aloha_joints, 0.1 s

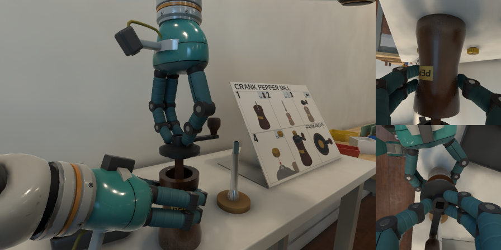R joints 100 79 -78 123 -75 86 -116, 376 -228 172, 0 -1 -100, 100 1 0, 14, tips 0 -16 145, 12 15 146, -12 15 146. L joints 70 25 -73 104 -135 26 112, 379 -223 76, 14 -90 -41, 99 16 -1, 47, tips 0 32 145, 12 -31 146, -12 -33 146. Torso joints 478. Base. Camera 177 -62 230, 73 -66 -17, -67 -74 0
[1.229, 0.444, -1.281, 1.809, -2.362, 0.447, 1.958, 0.37, 0.000, 0.032, 0.145, 0.012, -0.031, 0.146, -0.012, -0.033, 0.146, 1.753, 1.380, -1.354, 2.142, -1.310, 1.504, -2.017, 0.11, 0.000, -0.016, 0.145, 0.012, 0.015, 0.146, -0.012, 0.015, 0.146, 0.478, 0.000, 0.000, 0.000]

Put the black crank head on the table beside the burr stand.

[1.227, 0.445, -1.283, 1.808, -2.365, 0.442, 1.954, 0.25, 0.000, 0.001, 0.135, 0.012, -0.005, 0.138, -0.012, -0.006, 0.137, 1.788, 1.385, -1.324, 2.112, -1.260, 1.556, -2.036, 0.00, 0.000, -0.001, 0.138, 0.012, 0.003, 0.142, -0.012, 0.002, 0.141, 0.478, 0.000, 0.000, 0.000]
